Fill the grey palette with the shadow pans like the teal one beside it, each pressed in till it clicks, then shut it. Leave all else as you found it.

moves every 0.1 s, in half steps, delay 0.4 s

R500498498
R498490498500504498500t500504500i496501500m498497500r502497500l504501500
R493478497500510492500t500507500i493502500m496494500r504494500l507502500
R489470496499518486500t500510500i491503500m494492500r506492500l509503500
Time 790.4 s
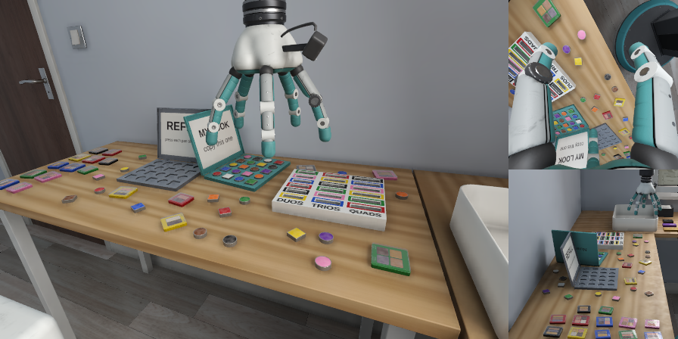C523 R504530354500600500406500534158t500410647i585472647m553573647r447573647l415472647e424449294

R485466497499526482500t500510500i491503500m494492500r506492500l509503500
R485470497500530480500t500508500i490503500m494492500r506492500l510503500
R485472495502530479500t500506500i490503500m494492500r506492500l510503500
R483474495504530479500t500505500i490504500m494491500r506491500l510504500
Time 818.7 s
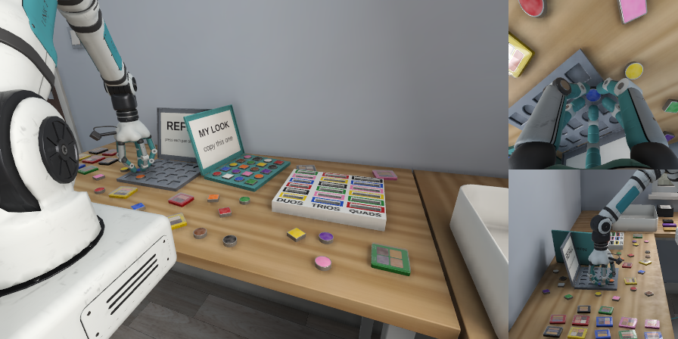C523 R402578450500600500538500593034t500475647i524492646m515520646r486521646l476492646e422457368

R434496415500464500500
R434498415500464500500
R434498415500464500500
R434500413498466500500
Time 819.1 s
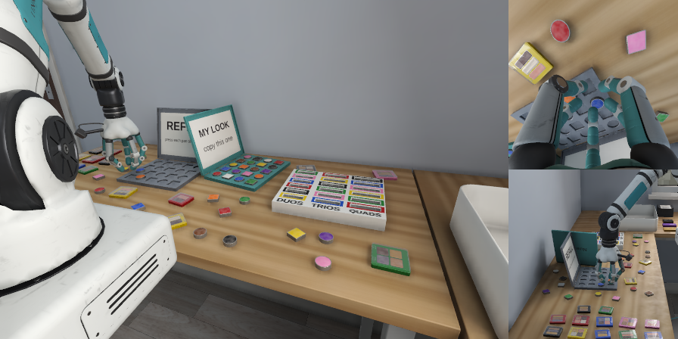C523 R393574439500600501523500597039t500473646i526491646m516522646r484522646l474491646e419451360

R437504417498466500500
R442512424498468500500
R461520446500478500500
R482526473500490500500
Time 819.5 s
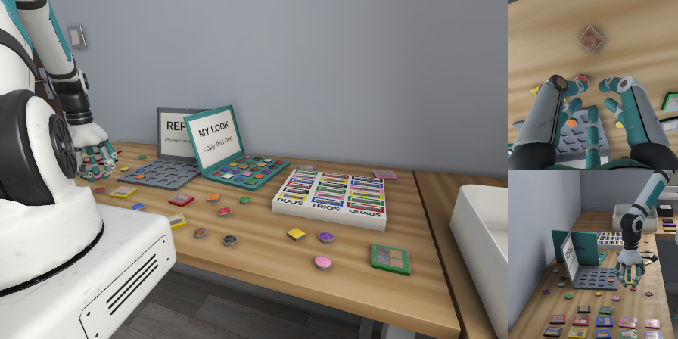C523 R379574421500600501496499600039t500473646i526491646m516522646r484522646l474491646e415446350

R494516491
R499504496
R502498498
hold
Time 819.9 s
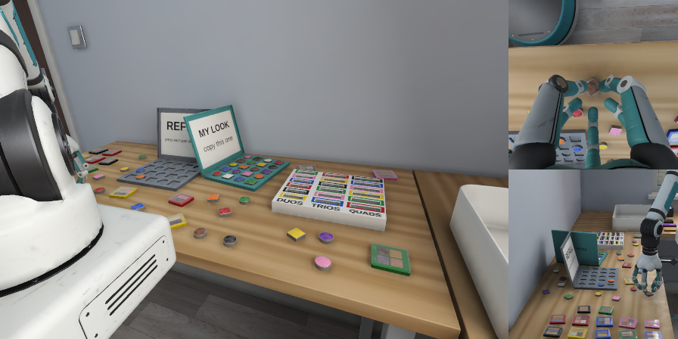C523 R370578409501600501480500598039t500473646i526491646m516522646r484522646l474491646e411446347

R502500500t500501500i499500500m500499500r501499500l501500500
R502506500t500505500i496501500m498496500r503497500l504501500
R504514497
R504520497t500505500i496502500m497497500r503496500l504502500
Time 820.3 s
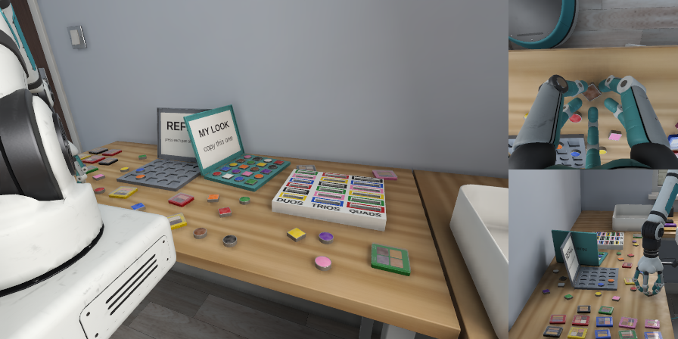C523 R370579409500600500480500598039t500473646i526491646m516522646r484522646l474491646e411446347

R502518498t500505500i496502500m497497500r502496500l504502500
R502510500t500499500i496502500m500501500r499500500l504502500
Rt500499500i496501500r499500500l502501500
Rt500501499i499500499m499499499r501499499
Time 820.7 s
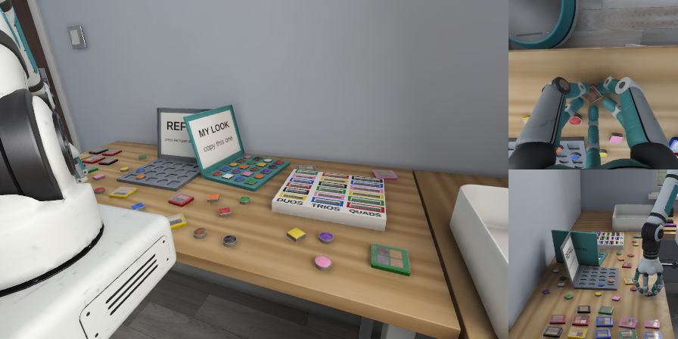C523 R370582409500600500480500598030t500477646i523492646m514519646r486519646l477493646e410447348

R502508498t500505498i495501497m496494497r504494497l506502497
Rt500506498i495502497r504493497
R502506498500500502500r503494498
R502502500m497495498
R502492500i495501498
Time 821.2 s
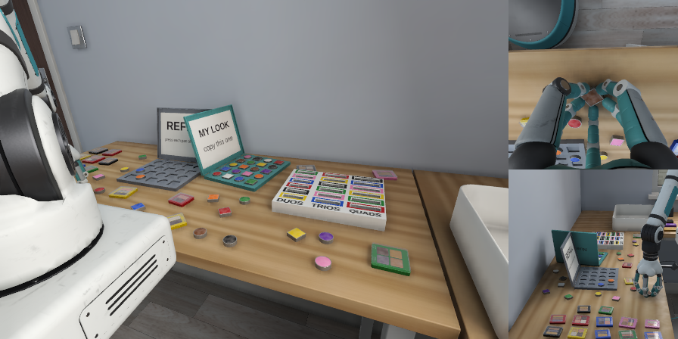C523 R370583409501600500480500598029t500478646i520494646m513519646r487519646l479493646e409447349

R507472503500502500500
R518452511502504500500l506502498
R549454533504512499500
R582468553504520499500
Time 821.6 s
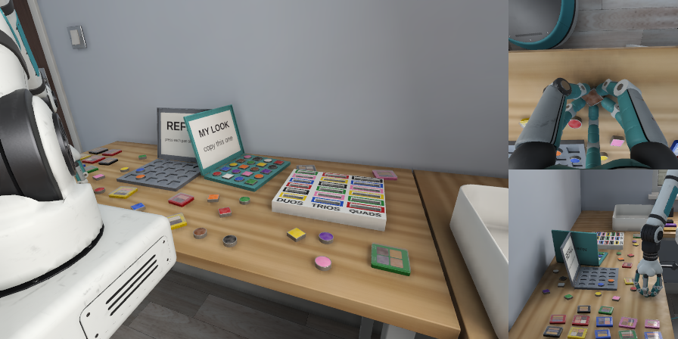C523 R370582409500600500480500598028t500478646i520494646m513518646r488518646l479494646e410447349

R599484568504524499500
R604492571504524499500
R604498571506526499500
R604498571506526497500
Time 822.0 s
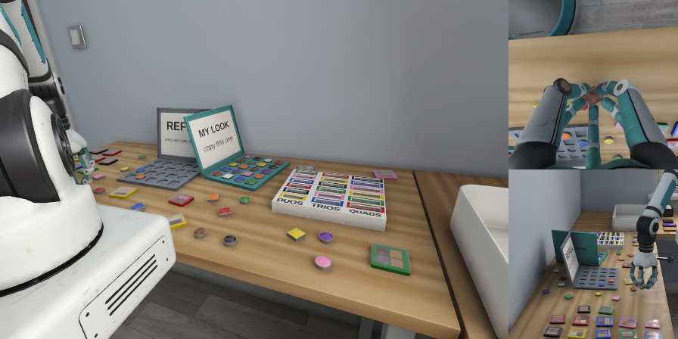C523 R380574416500600502488498599028t500478647i520494646m513518646r488518646l479494647e416444347

R604500571506526497500
R606498571506526499500
R606498571506526499500
R604498571508526498500
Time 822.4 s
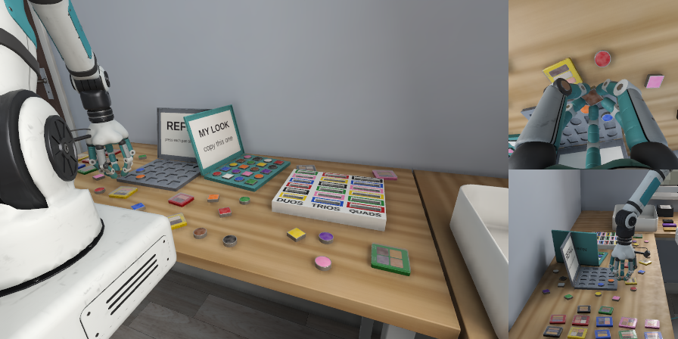C523 R402573431501600504507496600028t500478647i520494646m513518646r488518646l479494647e423446353

R599504568508524498500
R592508564506522499500
R566518544504516499500
R535524522504508499500m498495498r501494497l506501497
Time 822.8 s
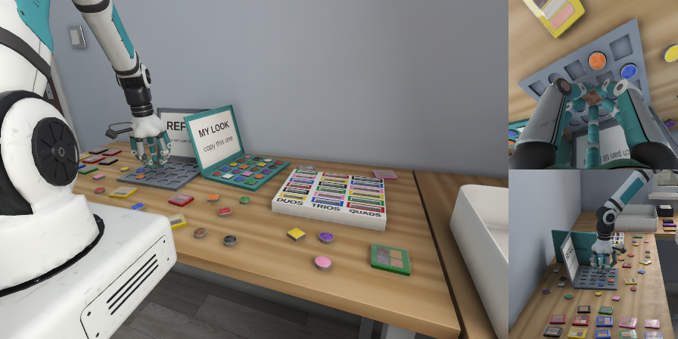C523 R424574447503600508526492596028t500478647i520494646m513518646r488518646l479494647e431450361

R513516506502504500500
hold
R500498498502500500500
hold
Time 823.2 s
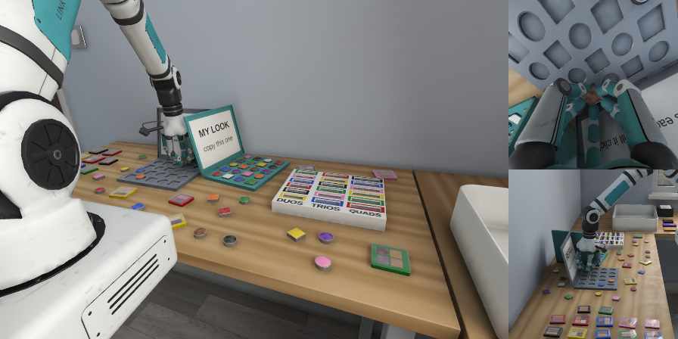C523 R439578458504599510537489592027t500478647i520494646m512518646r488518646l480494647e436456368

hold
R500502498500496500500t500504498i496500499m500496499r500496499l505501498
R500506498500494500500t500501500i499500500m500499500r500499500l502500500
Rt500499500i501500500m500501500r500501500l499500500
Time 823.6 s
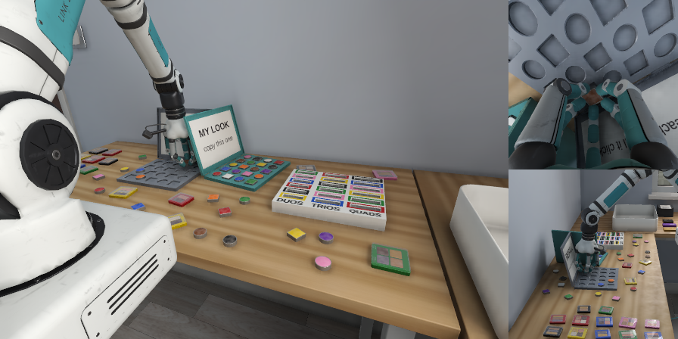C523 R439578458504599511538489592027t500478647i520494646m512518646r488517646l480494646e437456368

R502500498500498500500
R502496498t500499500m501501500r499501500
R502494498t500499500i501500500l499499500
R500488498t500497500i503499500m502502500r498502500l497499500
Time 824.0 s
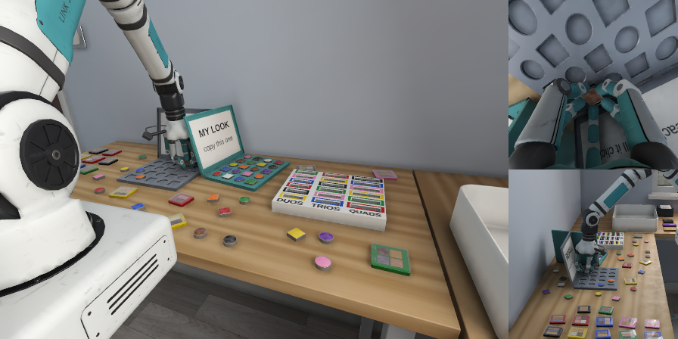C523 R439579458504599511535489593029t500477647i521493646m512519646r488518646l479493647e436457369

R498484498t500496500i504499500m502503500r497503500l496498500
R482478500i503499500m502502500r498502500
R459476500498500500500i503499500m502501500
R427482500496502503500m502501500r499501500
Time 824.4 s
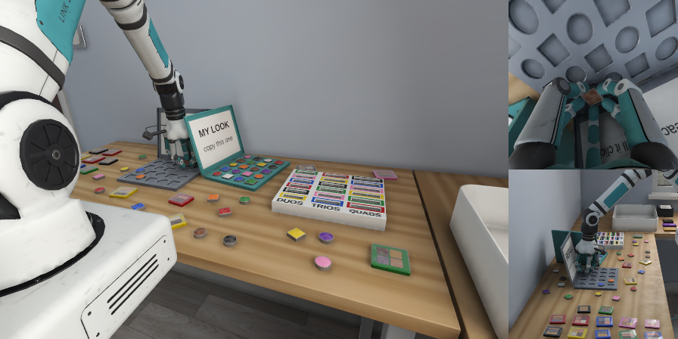C523 R439578458504599510535489593032t500475647i522493646m513520646r487519646l477493647e436456368

R400490499494502503500l499500500
R388496500493502503500
R388498500493502503500
R388498500494502503500
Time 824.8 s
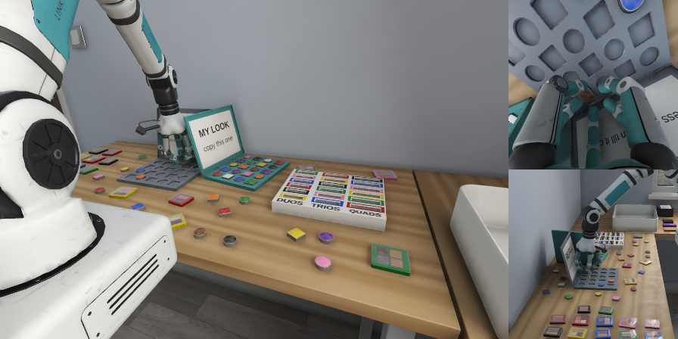C523 R430574458504600509536490593038t500472647i526492646m515522646r485522646l474492647e433455367

R388498500494502503500
R394504500494502503500
R406512500494500503500
R436522498496500503500
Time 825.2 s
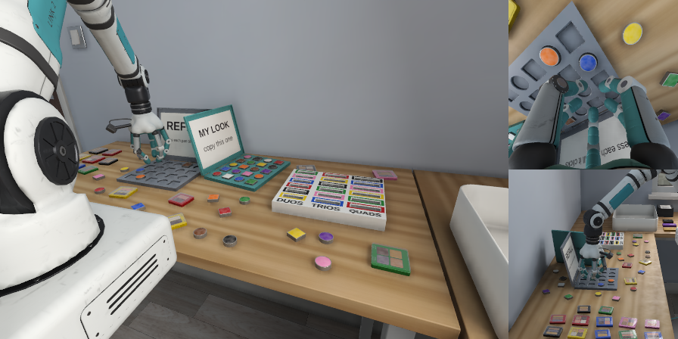C523 R406574458502600504537495593039t500472647i526492646m516523646r484522646l474492647e423459370

R469526498
R492516500
R500502498
hold
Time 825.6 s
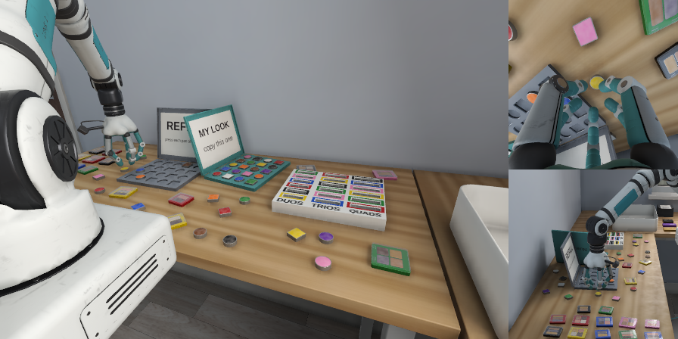C523 R386577459501600500538500593039t500472647i526492646m516523646r484522646l474492647e414465373

hold
R502506498t500503499i499500500m500499500r500499500l502500499
R504514497t500506499i496501500m498497500r502496500l505501499
R504520497l505501500
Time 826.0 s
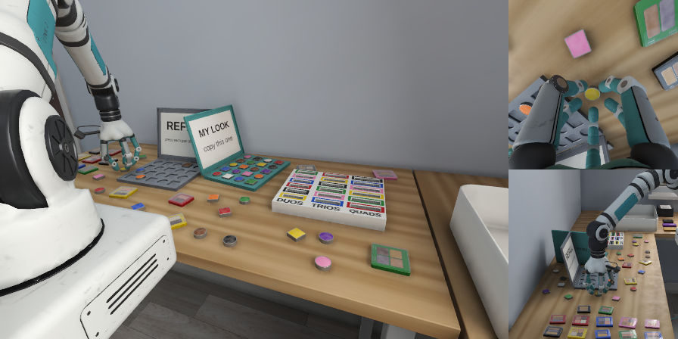C523 R385579459500600500538500593039t500472647i526492646m516523646r484522646l474492647e414467374

R502518498t500505500i496501500m497497500r503497500
Rt500504500i496501500m497497500r503497500l504502500
Rt500504500i496501500m498497500r503497500l504502500
R502506498t500504500i496501500m498496500r502496500l504501500
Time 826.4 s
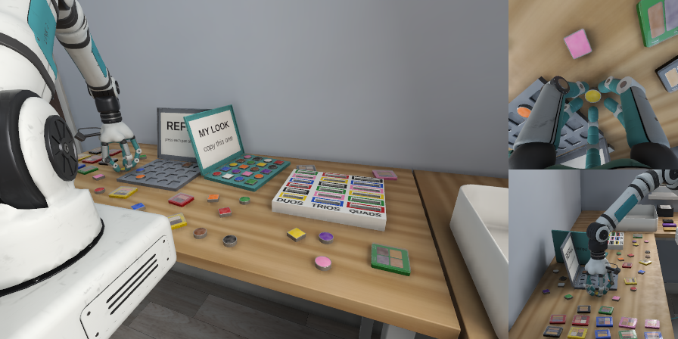C523 R385582459500600500538500593032t500477646i524493646m515521646r485520646l477492646e414468375

Rt500499500i496501500m498496500r499500500l504501500
Rt500502499i498501499m499498499r502498499l502501499
Rt500505498i494502497m497495497r504495497l506502497
R501502496i495502497m497496497
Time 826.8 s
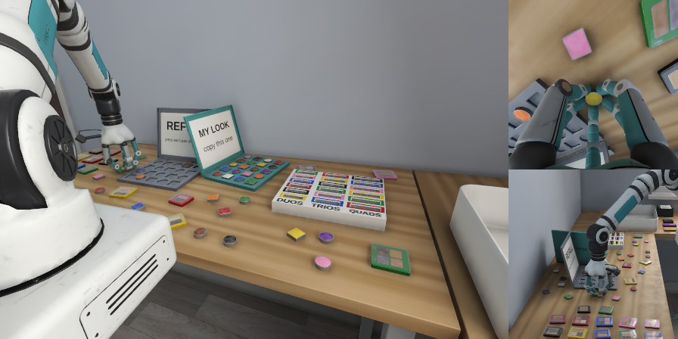C523 R385582459500600500538500593025t500480647i520493647m513518647r488517647l481494647e413468375

R504492497t500504498
R512472498
R526454499
R561456500504500499500r503495497
R599470505506500499500
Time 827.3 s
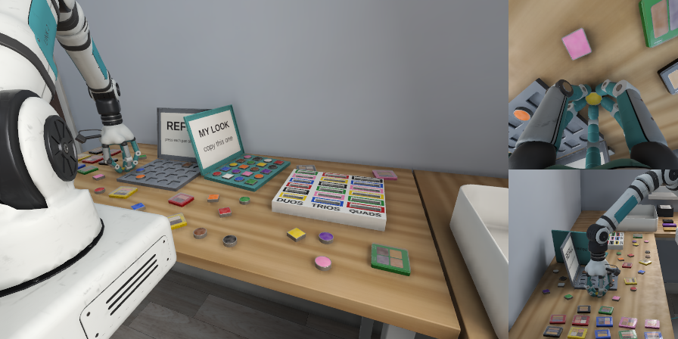C523 R385583458500600500538500593024t500481646i519494646m512517646r488517646l481494646e414468375

R622486507506500499500
R625496506506500497500
R621502505506500497500
R611506505506500497500
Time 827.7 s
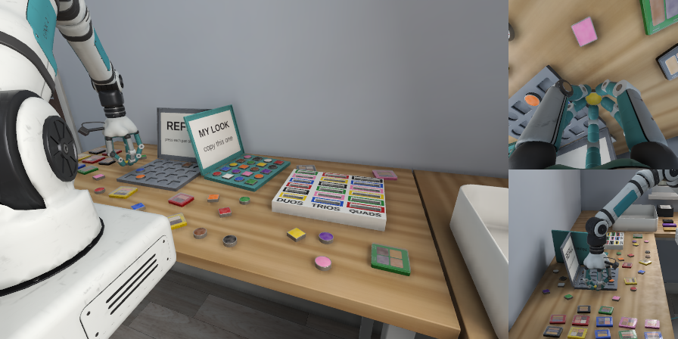C523 R394575459501600502538498593024t500481646i519494646m512517646r488517646l481494646e420462372

R580514503
R545522499502500498500
R518516499
R506504499
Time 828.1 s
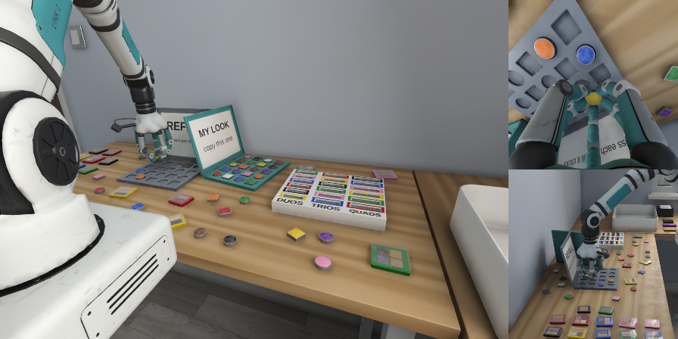C523 R420575461502600506538494592024t500481646i519494646m512517646r488517646l481494646e430459371

R502496500502500500500
hold
R500498498
hold
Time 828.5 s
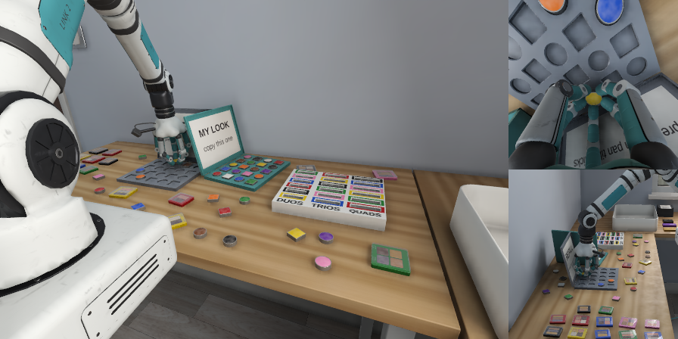C523 R429579461503600507538493592024t500481646i519494646m512517646r488517646l481494646e433460372

hold
hold
R500498498
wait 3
R503500495t500502499i498501499m498498499r501498499l503501499
R503502493t500499500i499500500m500499500r500499500l501500500
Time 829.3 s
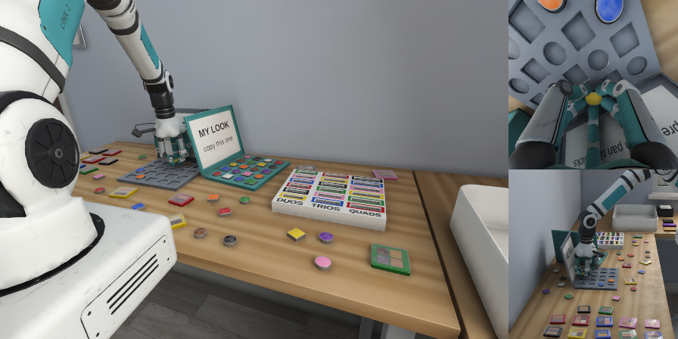C523 R429579462503600507538492592024t500481646i519494646m512517646r488517646l481494646e433460372

Ri501500500m500501500r500501500l499500500
Rm501501500r500501500
R502496498t500499500i501500500r499501500l499500500
R502494498i501499500m501501500r499501500l499499500
R502488498t500495500i505498500m503504500r497504500l495498500
R501484494t500494500r497504500l494498500
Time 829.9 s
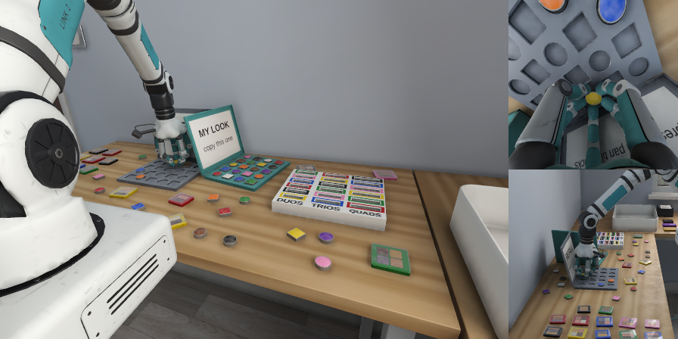C523 R429579461503600507538492592027t500479646i520493647m513518647r488518646l480494647e433460372

R500478478500504500500i504499500
R497476454498510502500
R495480423498516502500t500499500
R492490398498520502500i501500500
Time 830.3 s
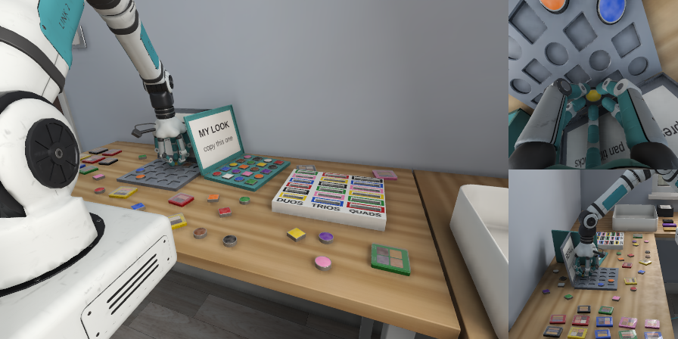C523 R429578461503600507538492592033t500476646i523492646m515520646r486520646l478493647e433459371

R490496384496522503500
R491496382496522503500
R493498381496522503500
R491498382494522503500
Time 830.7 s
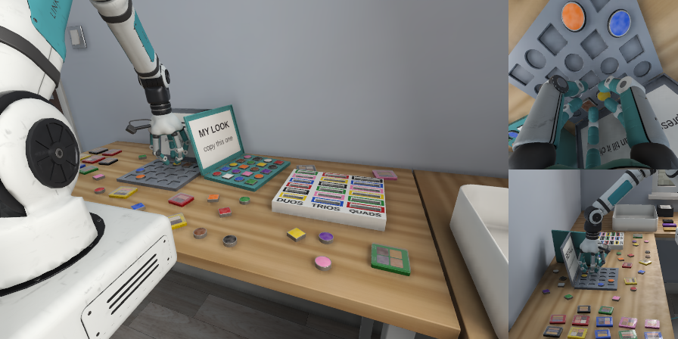C523 R428574449502600506546493589038t500473646i526491646m516522647r484522647l474492647e433450360

R491498382494522503500
R491500383494522503500
R493506389496522501500
R493514402496520501500
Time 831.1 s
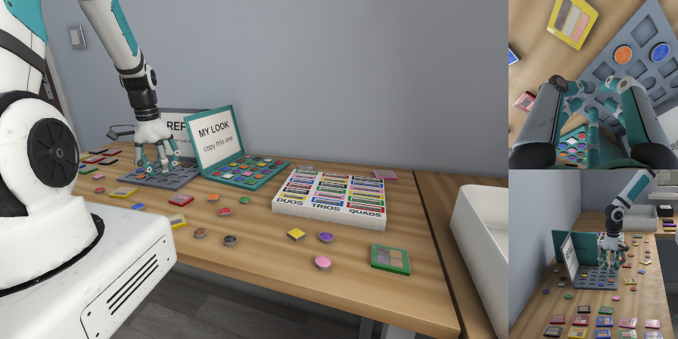C523 R426574424501600504560496580039t500473646i526491647m516522647r484522647l474492647e433441345

R495522434496512501500
R498526468498506502500
R500518490
R501506496
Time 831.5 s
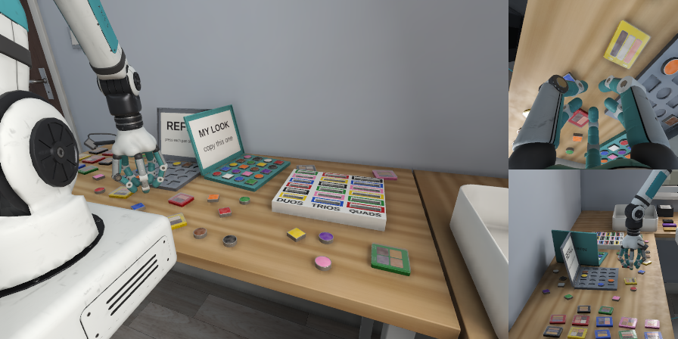C523 R424575400501600502572498569039t500473646i526491647m516522647r484522647l474492647e433436330

hold
hold
R502498500
hold
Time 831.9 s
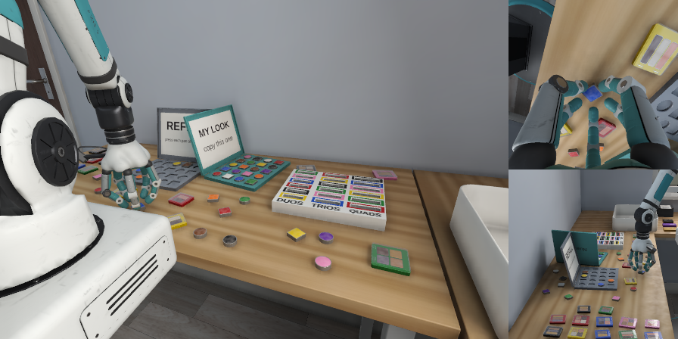C523 R423579393500600500575500566039t500473646i526491647m516522647r484522647l474492647e433436331

hold
R502500500
hold
R502498500
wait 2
R504506499t500503500i497501500m498497500r502497500l504501500
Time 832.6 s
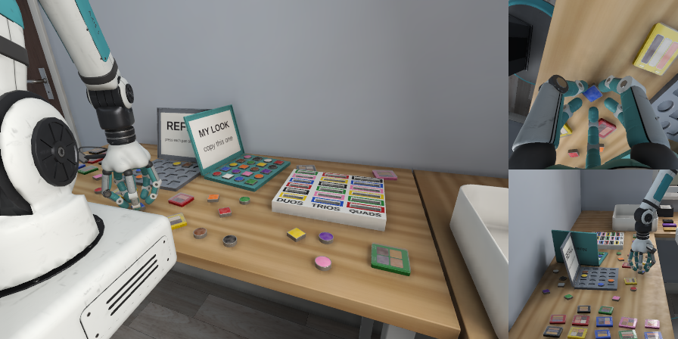C523 R424580393500600500575500566039t500473646i526491647m516522647r484522647l474492647e433436332

R504514499t500505500i495502500m497496500r503496500l505502500
R502518500t500505500m497496500l505502500
R502518500t500505500i495502500m497496500r503496500l506502500
R502512500t500503500i495501500m497496500r503496500l506502500
R502508498500500500500t500499500i495501500m500500499r499500500l501500500
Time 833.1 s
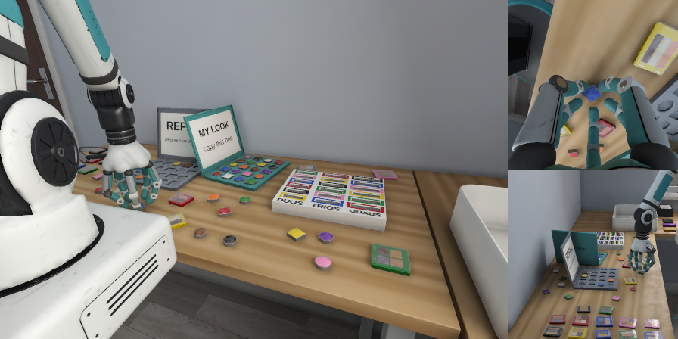C523 R424580393500600500575500566036t500474647i525492647m515521647r485521647l475492647e433436333

Rt500503498i496501498m497496498r502496498l504501498
Rt500506497i494502496m496494496r504494496l507502496
Rm496494497r504494497
Rt500505498
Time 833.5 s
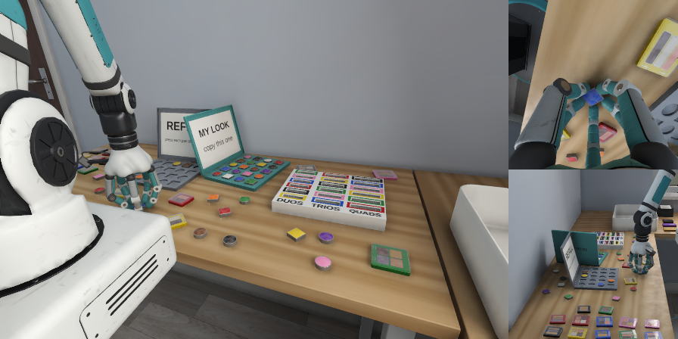C523 R424582393500600500575500566029t500477647i521493647m513518647r487518647l480493647e433437335

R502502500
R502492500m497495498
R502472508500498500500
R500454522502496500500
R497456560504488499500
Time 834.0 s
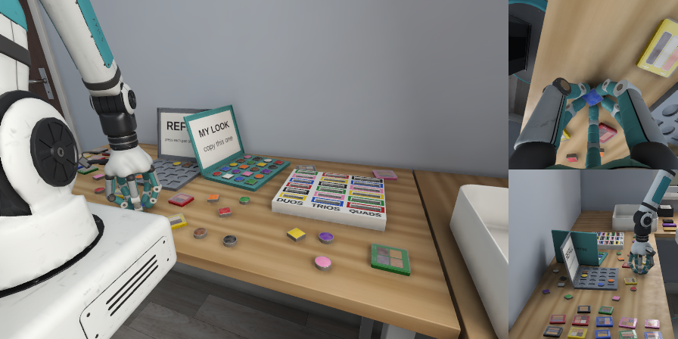C523 R424583393500600500575500566027t500478646i520494646m512518646r488518646l480494646e433437335

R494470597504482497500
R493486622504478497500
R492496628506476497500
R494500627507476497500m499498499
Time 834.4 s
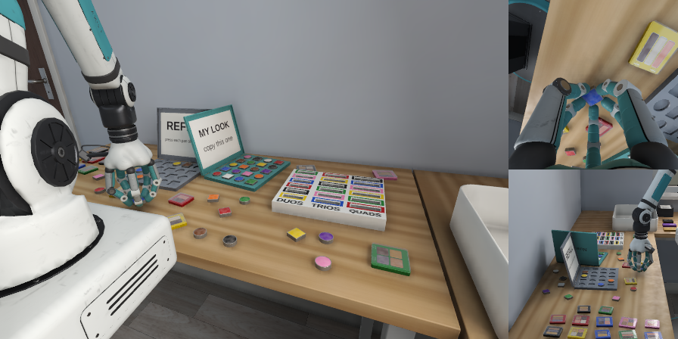C523 R424576397500600501573500568028t500478646i520494646m512518646r488518646l480494646e433436332

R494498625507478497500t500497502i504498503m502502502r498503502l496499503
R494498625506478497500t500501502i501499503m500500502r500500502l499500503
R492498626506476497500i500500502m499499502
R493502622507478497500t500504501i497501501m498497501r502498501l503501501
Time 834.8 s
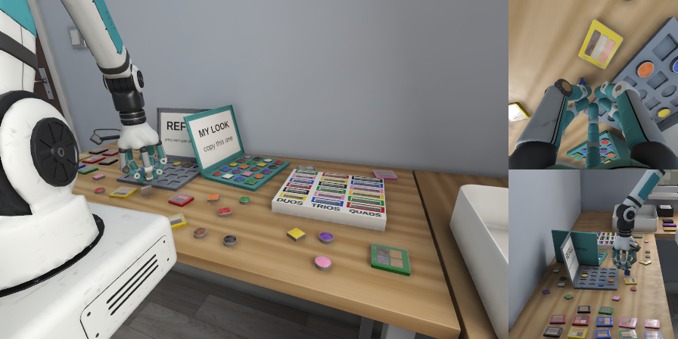C523 R422574423502600504561496579017t500482645i515495644m510513644r491513644l486495644e431443349

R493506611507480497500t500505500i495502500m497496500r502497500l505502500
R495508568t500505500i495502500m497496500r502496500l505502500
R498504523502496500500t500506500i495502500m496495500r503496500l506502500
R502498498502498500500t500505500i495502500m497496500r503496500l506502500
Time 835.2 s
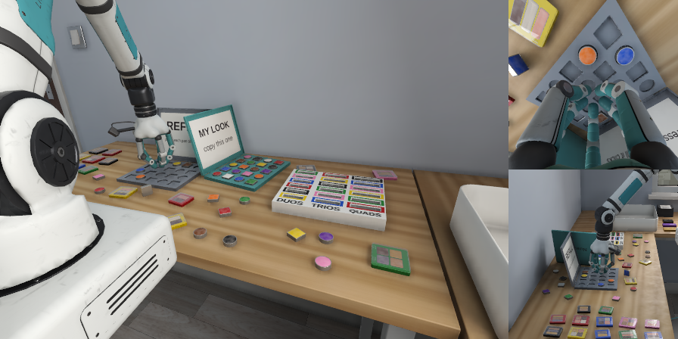C523 R421574451503600507546492588017t500483647i517495647m510513647r490514646l485495647e429454365

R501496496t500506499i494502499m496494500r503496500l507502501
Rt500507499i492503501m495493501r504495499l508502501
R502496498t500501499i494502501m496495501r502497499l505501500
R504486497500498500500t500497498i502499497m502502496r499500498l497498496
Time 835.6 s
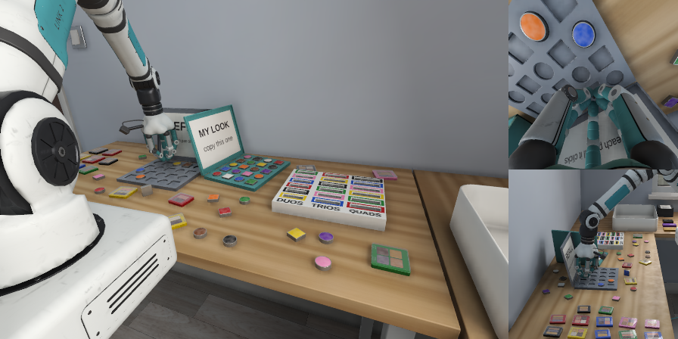C523 R420576463504599509540490591008t500488647i512496647m507509648r493511647l489497648e428459371

R507470495498498498500t500494498i506498496m504505496r497503498l490496498
R514444487493492497500t500492498i509498496m506508495r495506498l489496497
R522422479491486494500t500490499i511497498m507510498r494508499l489497498
R530410474488484492500t500489500i511497500m508511500r493510500l490497499
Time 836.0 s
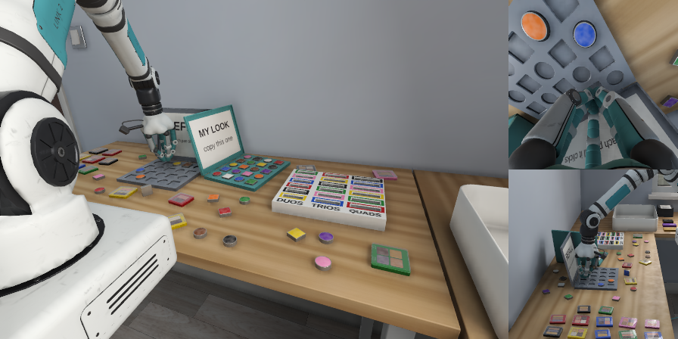C523 R420575463504599510539489591007t500488649i510496651m506508652r493510649l491497651e429459371

R530414474488484492500i509497500m506508500l492498499
R524434479491486494500
R516458487493490495500
R509478492496496499500
